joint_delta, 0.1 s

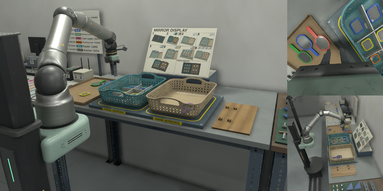R joints -35 51 -35 74 28 62 31, 656 157 93, 4 -3 -100, -55 -84 1, 30. Torso joints 518. Base. Camera -582 -751 479, 82 47 -33, 48 -87 -4

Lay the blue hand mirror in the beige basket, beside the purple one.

R515555545402487528434500 B500500500
